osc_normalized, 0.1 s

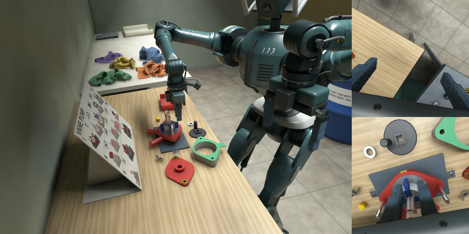R 412 -117 107, 0 -1 -100, 35 94 -1, 24. L 405 388 290, 0 0 -100, 0 100 0, 110. Base. Camera 850 689 624, -41 -77 -49, -86 50 -8

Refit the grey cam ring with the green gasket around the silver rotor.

[-0.017, 0.143, -0.035, 0.004, -0.005, -0.214, -0.17, 0.000, 0.000, 0.000, 0.000, 0.000, 0.000, -1.00, 0.000, 0.000, 0.000]
